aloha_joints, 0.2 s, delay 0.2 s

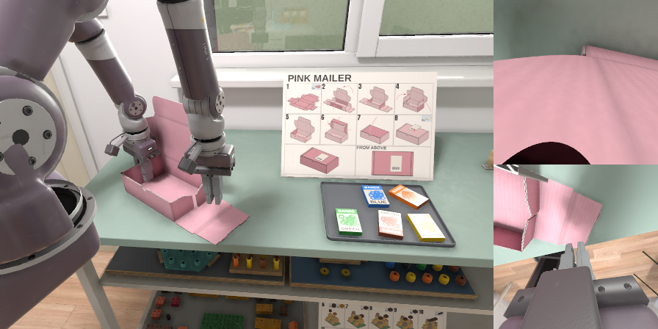R joints -4 43 20 105 -1 12 -13, 412 -165 94, -1 0 -100, 31 -95 0, 8. L joints -9 70 0 91 -14 18 11, 492 135 24, 3 7 -100, -20 -98 -8, 15. Torso joints 736. Base. Camera -47 -510 524, 74 42 -52, 47 -88 -4
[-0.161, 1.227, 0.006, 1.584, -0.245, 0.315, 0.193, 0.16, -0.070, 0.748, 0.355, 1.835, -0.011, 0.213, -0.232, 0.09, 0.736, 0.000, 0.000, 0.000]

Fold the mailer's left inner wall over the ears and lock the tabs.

[-0.162, 1.239, 0.010, 1.573, -0.277, 0.317, 0.228, 0.10, 0.012, 0.782, 0.366, 1.806, -0.023, 0.199, -0.023, 0.12, 0.736, 0.000, 0.000, 0.000]
